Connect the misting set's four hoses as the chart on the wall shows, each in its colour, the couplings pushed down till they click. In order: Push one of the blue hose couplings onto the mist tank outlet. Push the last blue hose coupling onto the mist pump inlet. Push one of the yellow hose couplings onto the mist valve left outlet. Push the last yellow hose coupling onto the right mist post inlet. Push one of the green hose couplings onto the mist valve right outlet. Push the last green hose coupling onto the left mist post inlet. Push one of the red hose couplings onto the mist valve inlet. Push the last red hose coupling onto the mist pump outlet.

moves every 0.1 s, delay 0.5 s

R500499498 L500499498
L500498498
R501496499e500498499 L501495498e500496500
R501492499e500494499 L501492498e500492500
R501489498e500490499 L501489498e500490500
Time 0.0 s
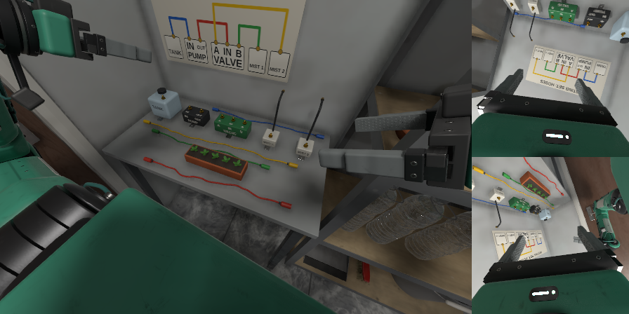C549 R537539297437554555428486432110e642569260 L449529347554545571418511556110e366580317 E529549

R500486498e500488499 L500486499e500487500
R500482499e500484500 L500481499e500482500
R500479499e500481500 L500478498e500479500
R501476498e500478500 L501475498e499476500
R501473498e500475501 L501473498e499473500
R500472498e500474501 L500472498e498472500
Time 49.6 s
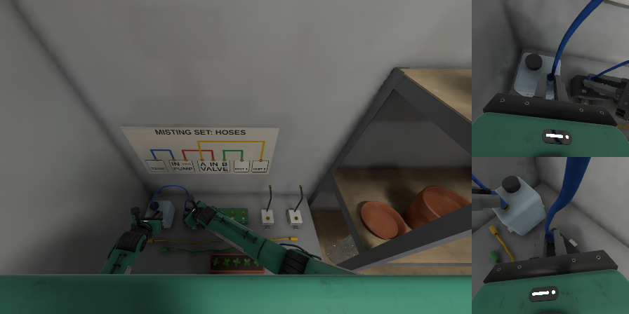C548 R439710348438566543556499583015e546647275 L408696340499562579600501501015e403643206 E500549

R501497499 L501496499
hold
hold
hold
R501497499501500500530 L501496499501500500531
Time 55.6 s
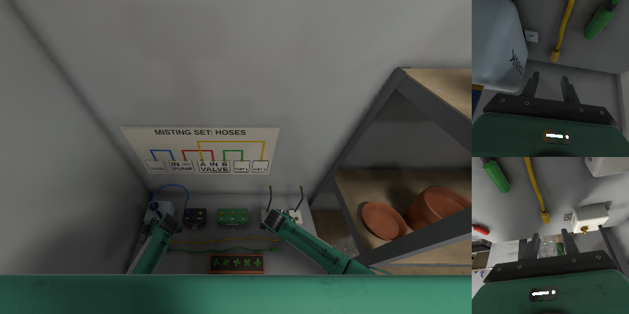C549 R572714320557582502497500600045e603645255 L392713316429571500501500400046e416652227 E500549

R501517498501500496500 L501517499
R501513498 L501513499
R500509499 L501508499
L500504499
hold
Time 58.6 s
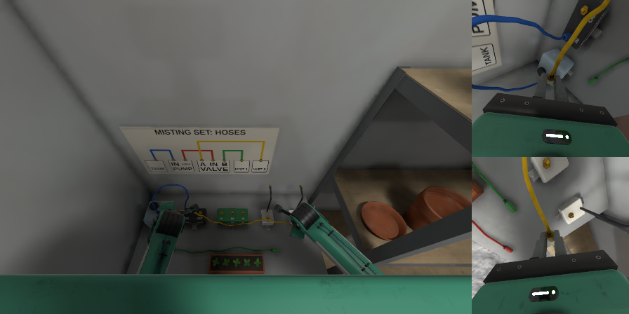C549 R567693322513597518539478589015e614641237 L431677333466578553522561424015e431652214 E500549

R486517520512511519500 L553510524496500472500
R491523515512511520500 L534530509493498471500
R494526510512511520500e484504477 L515546493491497471500e499500495
R496526504511510519500e486503478 L508549478490496472500e496500483
R496522501510509516500e491501484 L509541473490495474500e499499481
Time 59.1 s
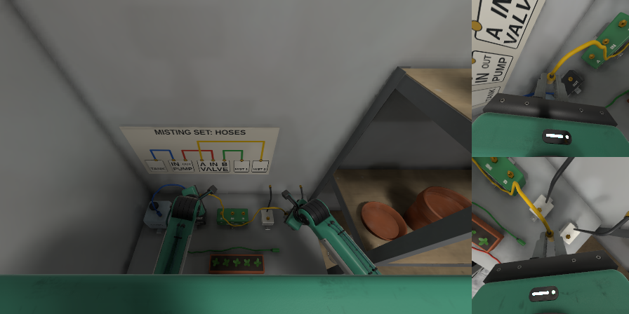C549 R556687333485592537564481575015e608644232 L462673349502578563543556429015e445654226 E500549

R499519500507507512500 L508535480492496481500e500499488
R500517499505505508500 L505531490495497488500
R500511500 L502522497
R499507499 L499513499499499498500
L498505499
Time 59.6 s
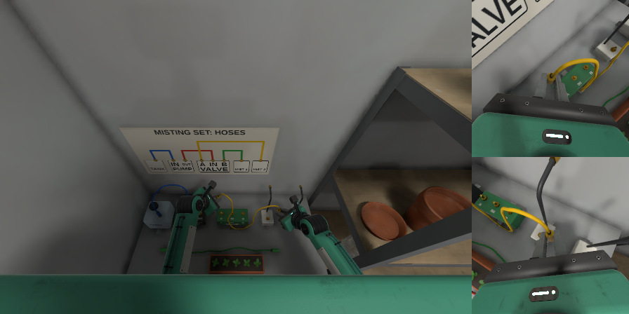C549 R552698341464573559581494558015e600646221 L478689352539574555566519427015e451654229 E500549

L498501499500500500500
hold
hold
hold
hold
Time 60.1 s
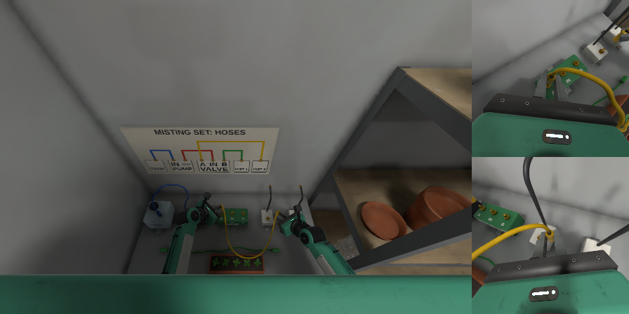C549 R552706342461563567586500551015e599646219 L481703347551569551571500430015e450654226 E500549

hold
hold
hold
hold
hold
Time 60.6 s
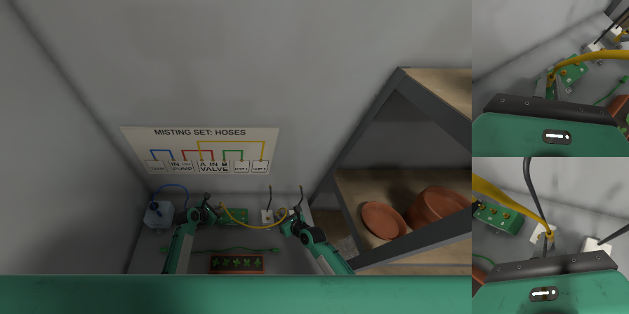C549 R552706342461563567586500551015e599646219 L481703347551569551571500430015e450654226 E500549

hold
hold
hold
hold
hold
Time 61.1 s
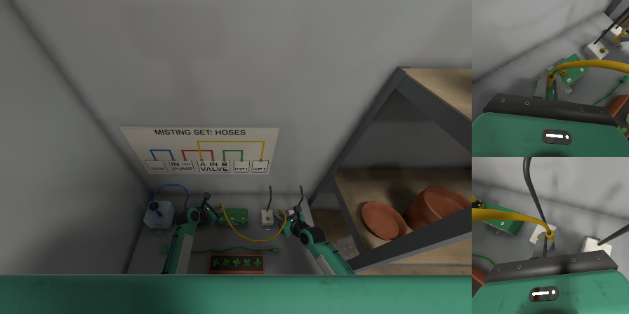C549 R552706342461563567586500551015e599646219 L481703347551569551571500430015e450654226 E500549

R503498500500503500500 L500501498
R509498500500506500500 L500503498
R517497499500508500500 L499505498
R523496499500510500500 L499506498
R527496500500511500500 L499506499
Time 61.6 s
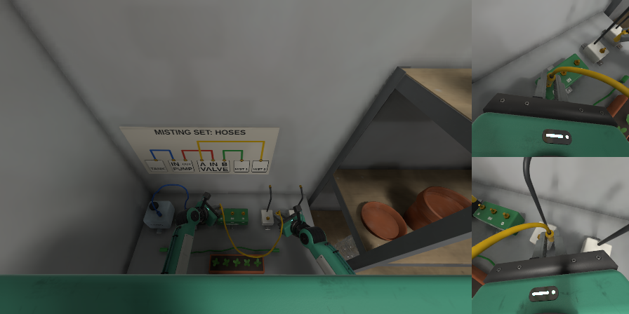C549 R552706342461563567586500551015e599646219 L481703347551569551571500430015e450654226 E500549

R528496500500511500500 L500506499
R528496500500511500500 L499507499
R528496500500511500500 L500508499
R528496500500511500500 L500509499
R527499501500510499500 L500511499
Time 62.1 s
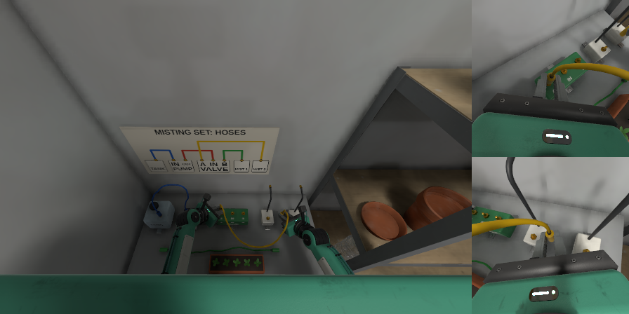C549 R558705342468563571591500541015e595647215 L481705347551569551571500430015e450654226 E500549

R519506503500508499500 L500512499
R508512504500505500500 L500514499
R502511504 L500514499
R500508502 L500510499
L500507499
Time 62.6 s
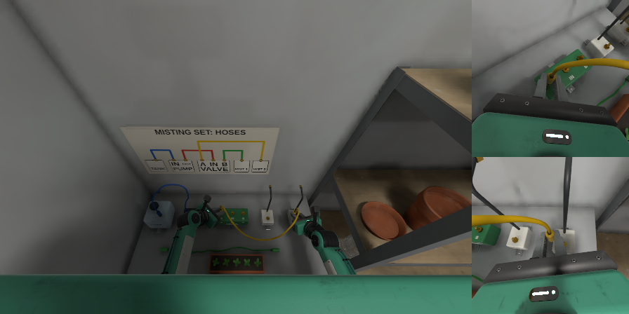C549 R573703342482563575597501523015e589648211 L481709347551569552571500430015e449654227 E500549

L500503499
L500500499
L500498499
L500497499e505499501
hold
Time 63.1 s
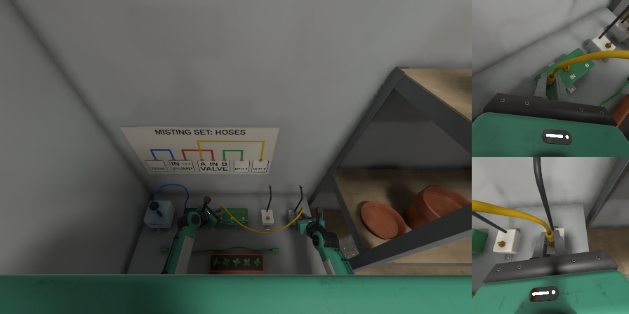C548 R579708344488563577599501515015e586649213 L480710348551568552571500430015e448654228 E500549

hold
hold
hold
R500500496
R500500493
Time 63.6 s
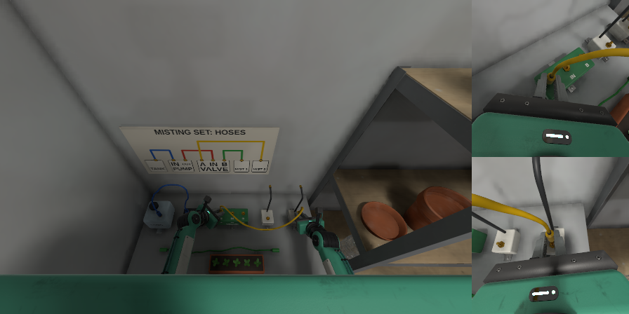C549 R579708344488563577599501515015e586649211 L481710346550570551571500430015e449654227 E500549

R500501493
R500501495
R500503497
R500504498
R499505499
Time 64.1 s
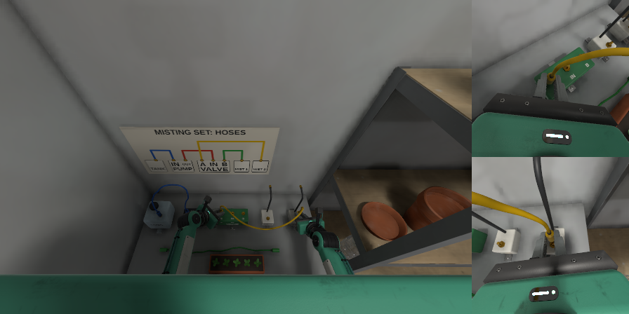C549 R579708343488563577599501515015e586649211 L481710346550570551571500430015e450654227 E500549

R499506499
R499508499
R499510499
R499512499
R499514499
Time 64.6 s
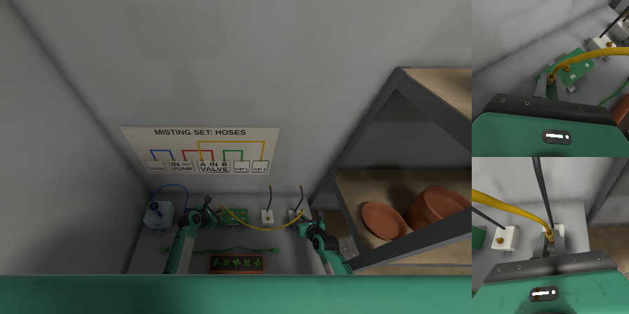C549 R579710341488563577599501515015e586648210 L481710346550570551571500430015e450654227 E500549

hold
hold
R500506499e496502502
R500502499
R499499499
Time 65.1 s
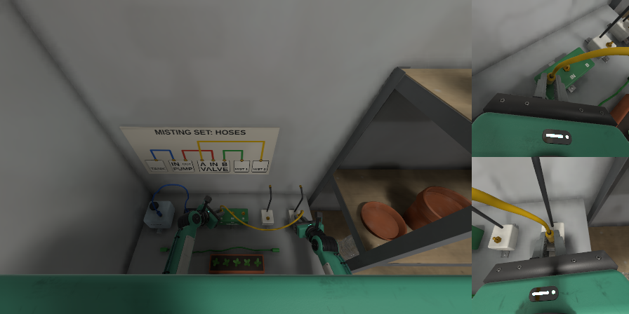C549 R579712342488562578599500515015e587648211 L481710347550570551572500430015e450654228 E500549

R499497499
R499496499
hold
hold
R499496499501500500531 L500497499501500500531
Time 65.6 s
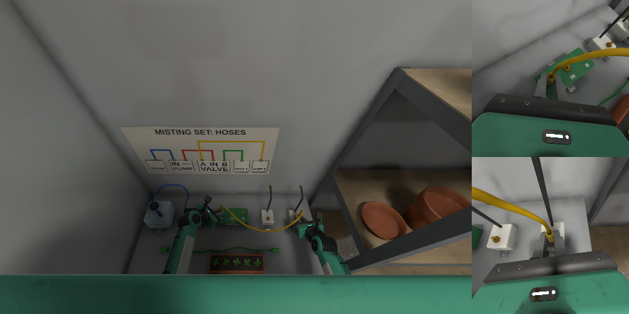C549 R579713342488562577599500515015e586649211 L481710347550570551571500430015e450654227 E500549

hold
L500498499
hold
R500501498 L498501498
R500500495 L497499495
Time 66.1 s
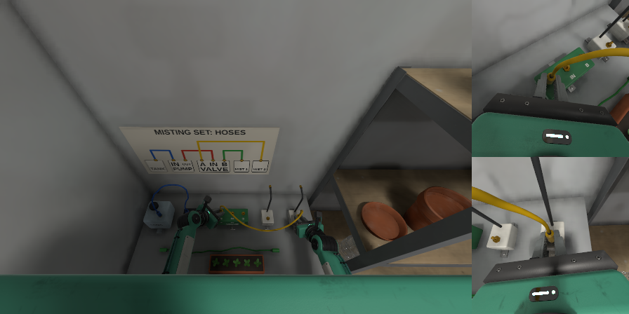C549 R579713341488564576599500515015e585649210 L481710346550570551571500430015e449654226 E500549

R499500490 L494497490
R499500483 L492495484
R498501477499498498500 L488493479499500502500
R498502473497494494500 L485493475498500505500
R498503471495489489500 L481493474497499510500e503495477
